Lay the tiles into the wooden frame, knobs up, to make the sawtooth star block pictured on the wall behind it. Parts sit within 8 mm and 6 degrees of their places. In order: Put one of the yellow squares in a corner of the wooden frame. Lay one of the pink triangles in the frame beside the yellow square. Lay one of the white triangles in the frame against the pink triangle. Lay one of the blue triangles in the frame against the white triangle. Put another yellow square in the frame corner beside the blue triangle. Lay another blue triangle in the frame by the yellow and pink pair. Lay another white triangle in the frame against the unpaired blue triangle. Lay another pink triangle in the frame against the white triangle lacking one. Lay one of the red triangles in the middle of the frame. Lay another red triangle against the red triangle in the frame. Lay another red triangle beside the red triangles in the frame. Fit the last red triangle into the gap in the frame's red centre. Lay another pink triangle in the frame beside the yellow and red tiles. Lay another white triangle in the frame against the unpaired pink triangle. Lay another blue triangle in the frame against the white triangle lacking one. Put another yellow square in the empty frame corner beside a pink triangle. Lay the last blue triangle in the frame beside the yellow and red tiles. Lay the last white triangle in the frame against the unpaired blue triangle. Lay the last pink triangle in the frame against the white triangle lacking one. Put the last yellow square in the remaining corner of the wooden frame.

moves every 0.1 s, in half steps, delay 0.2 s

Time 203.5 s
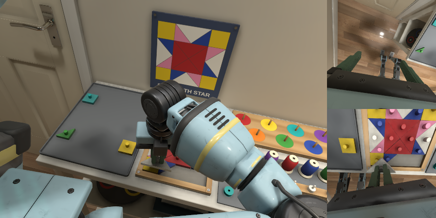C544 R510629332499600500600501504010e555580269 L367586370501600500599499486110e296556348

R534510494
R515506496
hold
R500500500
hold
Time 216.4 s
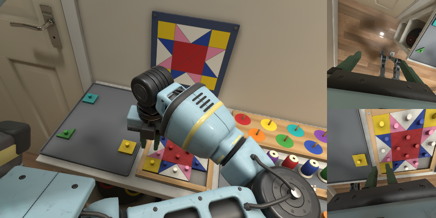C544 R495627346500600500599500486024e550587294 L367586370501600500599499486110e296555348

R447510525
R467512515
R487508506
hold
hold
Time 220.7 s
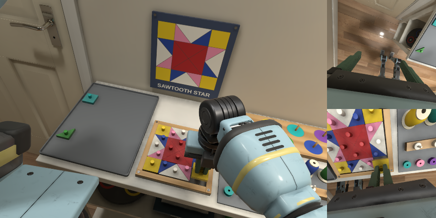C544 R535631328499600501599501485011e553574253 L367586370501600500599499486110e296556348

R498514502
R498526500
R498526500e502510500
R498518500
R500512500
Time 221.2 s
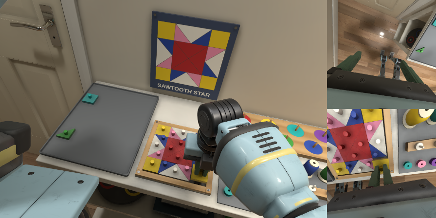C544 R535635328500600500599500485011e553575253 L367586370501600500599499486110e296556348

R500512498
R500510500
R500510500
R500508500
hold
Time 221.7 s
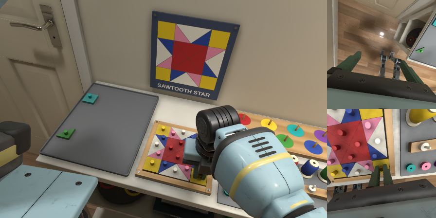C544 R534638328500600501599500485011e553576253 L367586370501600500599499486110e296556348

R500506500
hold
hold
R500500500
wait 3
R500500500500500500512
hold
hold
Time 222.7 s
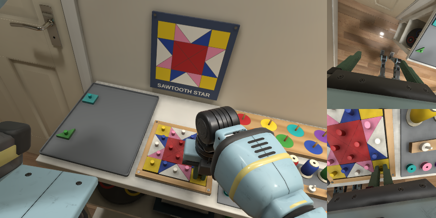C544 R534638328500600501599500485017e553576253 L367586370501600500599499486110e296556348

hold
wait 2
R500486500
R500470500
R499466492
R499466484500500502521
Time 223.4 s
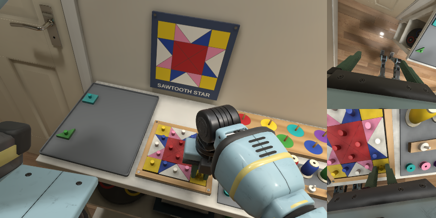C544 R534635328500600501599500485023e553576253 L367586370501600500599499486110e296556348

R501450468
R502428452500500500534
R499418445
R499418445500500500526e482490450
R501426449
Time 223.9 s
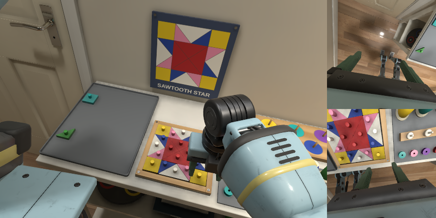C544 R535619318500600501599500485063e550571242 L367586370501600500599499486110e296556348

R501436458498500500526
R501454470
R501472482
R501488492
R500496498
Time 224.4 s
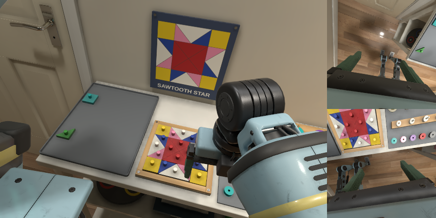C544 R535604308500600501599500485104e547570234 L367586370501600500599499486110e296556348

hold
hold
hold
hold
hold
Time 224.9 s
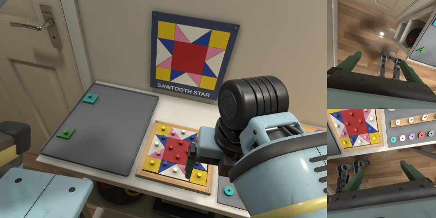C544 R535604307500600500599500485104e547570234 L367586370501600500599499486110e296556348

hold
hold
hold
hold
hold
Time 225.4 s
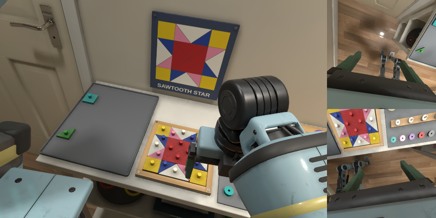C544 R535604307500600500599500485104e547570234 L367586370501600500599499486110e296556348

done
